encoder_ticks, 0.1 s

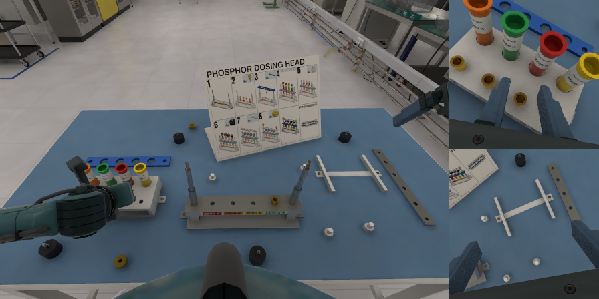R joints 39 81 -16 122 74 -92 -137, 432 -399 301, 49 -9 -87, -17 -99 0, 110. L joints 55 64 -88 134 13 -85 -81, 419 276 93, 67 24 -70, 35 -94 0, 34. Torso joints 417. Base. Head 0 45. Camera 111 0 548, 71 0 -70, 0 -100 0
2490,2964,1864,3436,2894,1002,485,110,2672,2778,1046,3570,2191,1086,1131,34,417,0,0,2048,2047,2555

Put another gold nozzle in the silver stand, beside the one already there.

2490,2964,1864,3436,2894,1002,485,110,2655,2770,1036,3552,2169,1100,1141,34,417,0,0,2048,2047,2555
